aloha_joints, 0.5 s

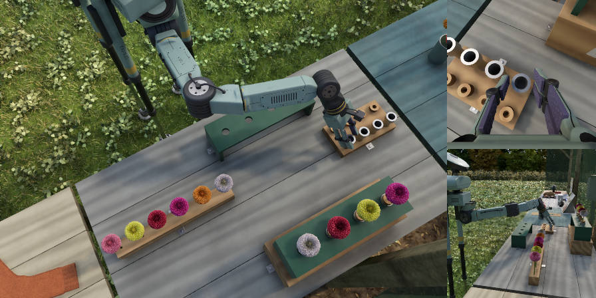R joints 20 102 -91 80 -104 66 49, 913 248 100, 55 16 -82, 28 -96 0, 44. Torso joints 619. Base. Camera 1048 -328 1212, -31 19 -93, 63 78 -5
[0.347, 1.773, -1.591, 1.402, -1.817, 1.160, 0.863, 0.36, 0.619, 0.000, 0.000, 0.000]

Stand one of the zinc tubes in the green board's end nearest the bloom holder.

[0.347, 1.774, -1.590, 1.401, -1.816, 1.161, 0.863, 0.19, 0.619, 0.000, 0.000, 0.000]
